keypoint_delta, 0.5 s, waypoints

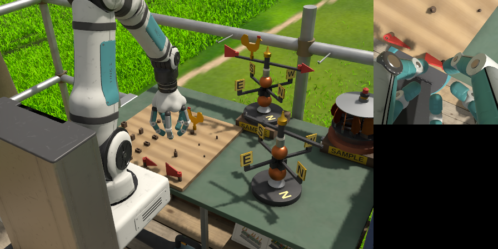R -84 719 1086, 1 100 -1, 53 -1 -85, 40, tips 0 -28 147, 27 -8 147, 16 23 147, -16 23 146, -27 -9 146. Base. Camera 901, -3 54 84, 100 5 0

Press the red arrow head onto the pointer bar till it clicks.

R396596531476500487519501515t500500500i500500500m500500500r500501500l500499500 B500500500
